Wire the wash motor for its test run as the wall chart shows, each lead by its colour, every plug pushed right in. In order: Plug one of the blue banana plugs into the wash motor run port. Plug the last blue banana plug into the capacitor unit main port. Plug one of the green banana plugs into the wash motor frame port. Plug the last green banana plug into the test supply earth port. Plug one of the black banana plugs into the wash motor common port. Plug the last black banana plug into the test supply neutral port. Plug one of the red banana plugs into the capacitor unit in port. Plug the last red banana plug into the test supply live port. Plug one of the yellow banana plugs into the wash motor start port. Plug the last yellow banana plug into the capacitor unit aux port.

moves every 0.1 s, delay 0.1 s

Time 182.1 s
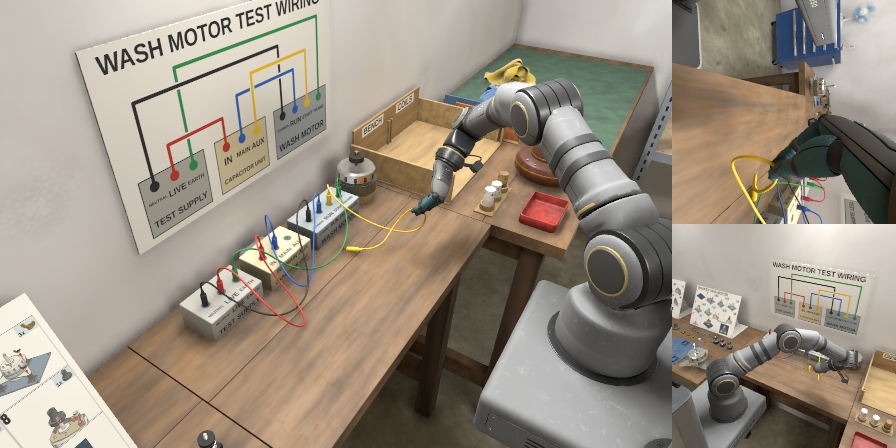C537 R548661478445583512479500402000t511534606i515541605m503540606e582584430

R514526530501510500500
R514526529501510500500
R513523526500509500500
R511519522500508500500
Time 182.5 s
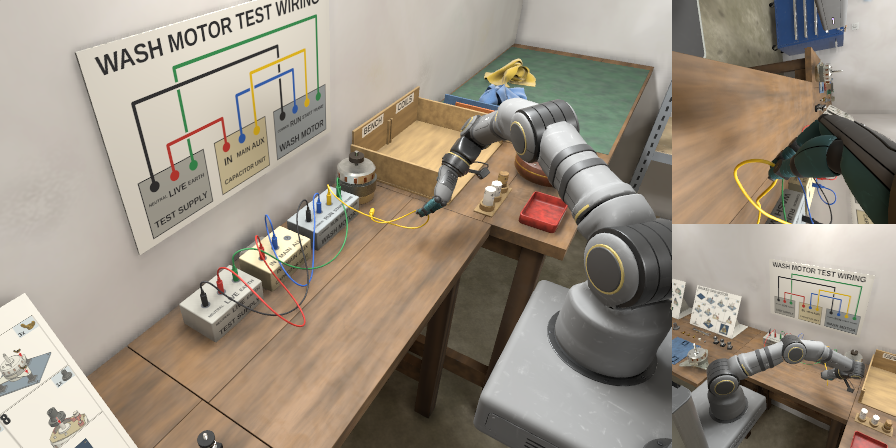C537 R552668486447583517470500405000t511534606i514541605m503540606e586595434

R507513514
R503507508
hold
R500501501501501500500
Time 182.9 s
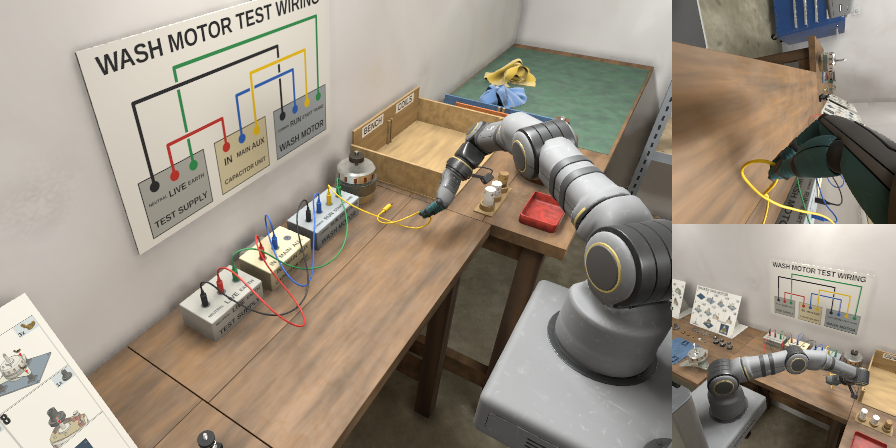C537 R555672491448583520465500406000t511534606i514541605m503540606e588601435

hold
R500499500
hold
hold
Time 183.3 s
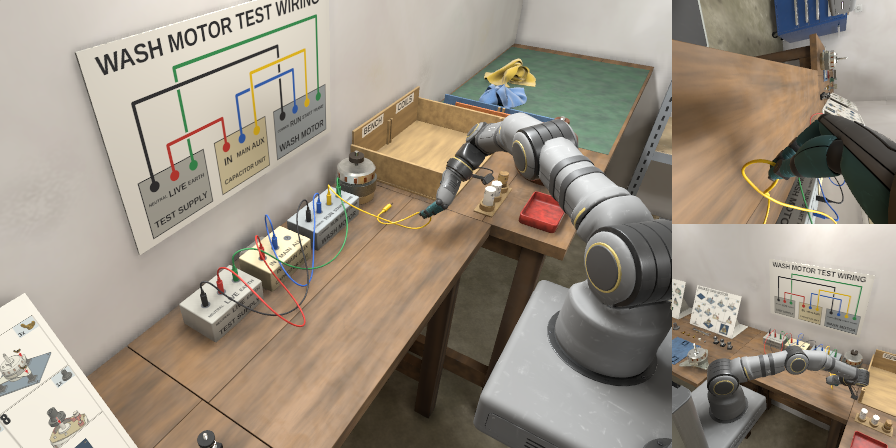C537 R555672491448583520464501407000t511534606i514541605m503540606e588600435

R496495493500498500500
R492490485500497500500
R485481472499494500500
R479473461499492500500e485450484
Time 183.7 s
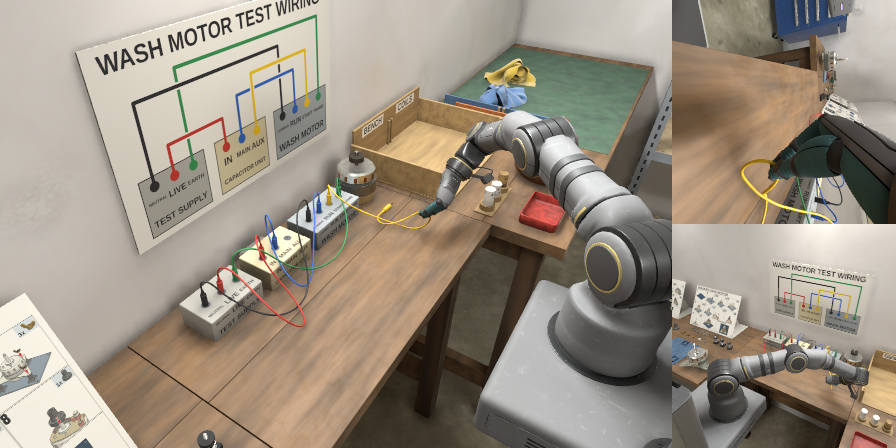C537 R553670488447583519466501406000t511534606i514541605m503540606e586595434

R474468452499490500500e484445479
R472465448499488500500
R471463446499487500500
R472463447499485500500
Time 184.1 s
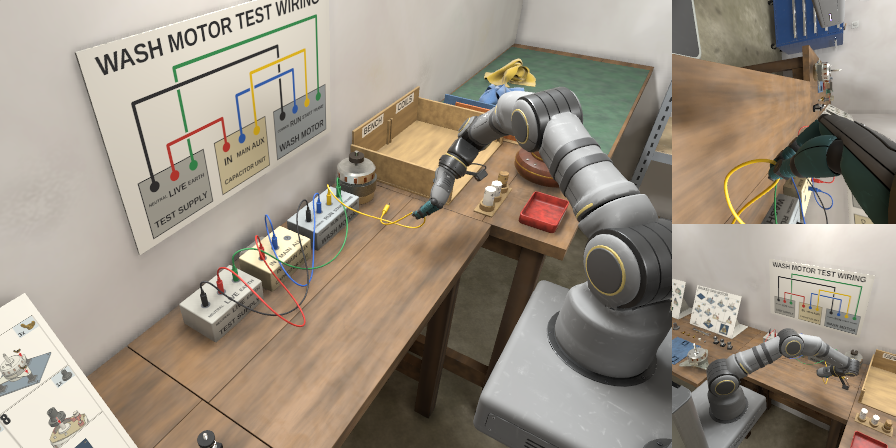C537 R545660473446583513477500403000t511534606i515541605m503540606e581578427

R473463448499484500500
R473463450499482500500
R474463451499481500500
R474463452499480500500
